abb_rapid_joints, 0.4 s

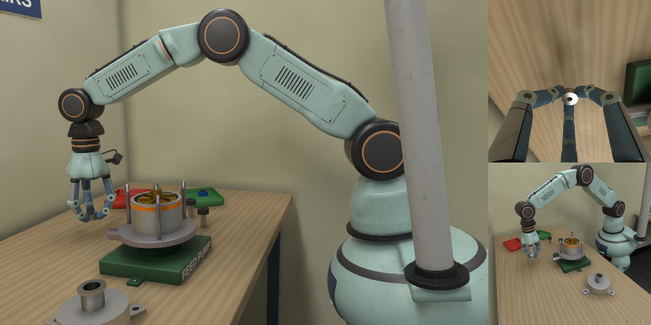R joints -8 38 70 -2 62 -130, 583 84 59, -1 0 -100, -75 66 1, 19, tips 0 -17 146, 14 10 146, -16 8 146. Torso joints 165. Base. Camera 26 799 356, 25 -95 -20, -97 -26 0
MoveAbsJ [-8.0,38.4,69.7,-1.6,61.6,-130.2], vmax, fine, tool0;
g_MoveTo 18.5;
Set_thumb [0.0,-16.9,145.6];
Set_index [13.6,9.7,145.6];
Set_middle [-16.4,7.9,146.3];
Set_torso [164.9];
Set_base [0.0,0.0,0.0];

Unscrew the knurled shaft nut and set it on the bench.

MoveAbsJ [-7.7,42.3,69.6,-2.0,57.2,-128.7], vmax, fine, tool0;
g_MoveTo 3.8;
Set_thumb [0.0,-2.2,137.9];
Set_index [-3.9,-0.3,135.6];
Set_middle [3.6,-3.3,134.3];
Set_base [-0.2,0.2,0.0];
